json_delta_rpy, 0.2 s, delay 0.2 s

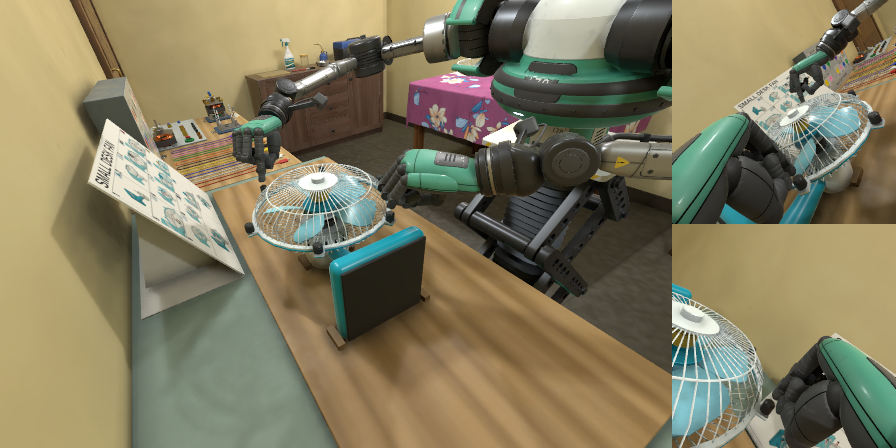R 635 -205 991, 36 43 -83, 64 53 56, 0, tips 21 45 81, 17 48 125, 6 43 74, -10 40 66, -22 39 60. L 498 37 990, 29 -49 -83, -55 62 -56, 0, tips 22 -44 81, 18 -48 125, 6 -44 75, -10 -40 66, -22 -39 60. Base. Camera 762 363 1246, -36 -74 -57, -87 49 -9

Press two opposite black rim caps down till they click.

{"right": {"position": {"x": 0.6, "y": 0.3, "z": -6.0}}, "left": {"position": {"x": 0.3, "y": 0.1, "z": -4.5}}}
